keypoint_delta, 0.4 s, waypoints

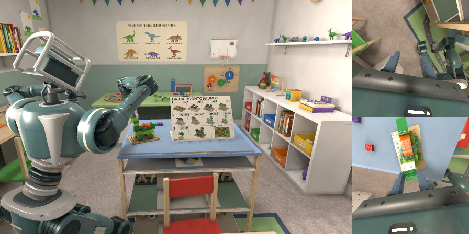R -271 393 1274, 17 98 10, 44 1 -90, 33. L -616 413 1214, 0 100 -1, 71 0 -71, 54. Base. Camera 584, 0 31 95, 100 0 0

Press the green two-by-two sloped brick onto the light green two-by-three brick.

R500498501496500506504500490 L500500501 B500500500
